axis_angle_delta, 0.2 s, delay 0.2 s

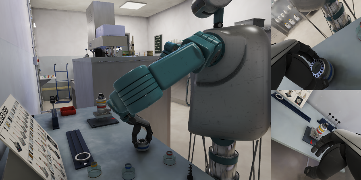R 421 -128 258, 0 0 -100, 70 71 0, 38, tips 14 20 124, 24 73 125, 7 73 125. L 287 257 31, -1 1 -100, 25 97 0, 50, tips 15 -15 124, 24 -80 125, 6 -79 125. Base. Camera -110 865 393, 56 -81 -18, -82 -57 -3

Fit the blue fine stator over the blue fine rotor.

right position: 0.0 0.0 0.0; thumb: 0.0 0.0 0.0; index: 0.0 0.0 0.0; middle: 0.0 0.0 0.0
left position: 5.4 -2.2 6.3; rotation: -0.03 -0.01 1.00 12.6; gripper: 3.5; thumb: 0.1 -1.9 -0.3; index: -0.1 1.0 -0.1; middle: 0.0 1.1 -0.2
base: 0.0 0.0 0.0
